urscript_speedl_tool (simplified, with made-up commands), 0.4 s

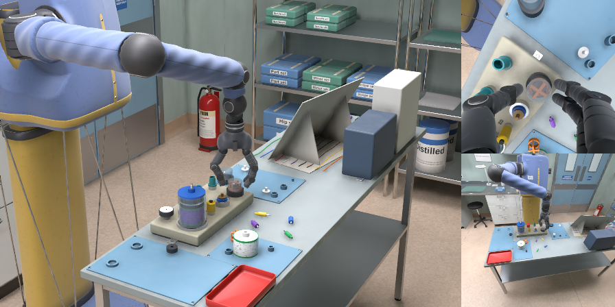R 11 999 2198, 0 100 0, 100 0 3, 57, tips 0 -40 177, 15 39 178, -15 39 179. Base. Camera 1052, 0 38 92, 100 0 0

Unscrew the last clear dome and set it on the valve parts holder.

speedl(in_tool([0.000, 0.000, 0.000, 0.00, 0.00, 0.00]), a=5)
rq_move(186)
set_thumb([0.000, 0.025, 0.000])
set_index([0.000, -0.020, 0.000])
set_middle([0.000, -0.024, 0.000])
set_base([0.000, 0.000, 0.000])
